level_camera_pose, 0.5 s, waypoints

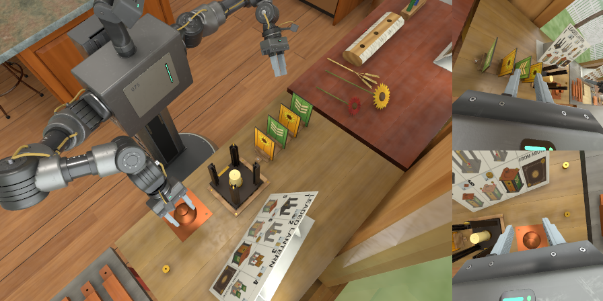R -209 897 254, 33 90 -29, -66 0 -75, 60. L 130 848 762, 21 62 -76, -65 -49 -58, 30. Base. Camera 1142, -7 88 46, 100 8 0
R448724313533590471434500425060 L532712440521562424435451442030 B500500500

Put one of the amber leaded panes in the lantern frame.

L511714409494566425426446459030
